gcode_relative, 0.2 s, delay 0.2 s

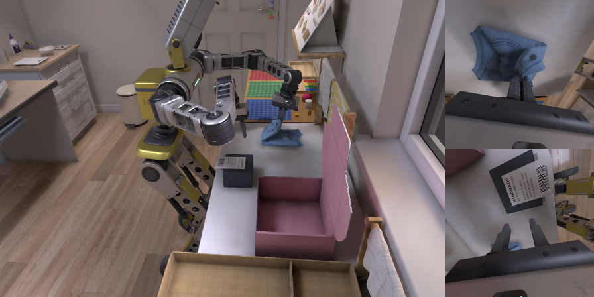R 290 -130 162, 18 -1 -98, -98 4 -18, 40. L 448 114 100, -22 1 -97, -97 1 22, 4. Base. Camera 442 -1194 810, -17 82 -55, 99 16 -6

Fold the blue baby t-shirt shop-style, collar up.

T2 G91 G1 X9.3 Y-1.0 Z-11.9 A0.1 B1.4 C-0.2 S1.5
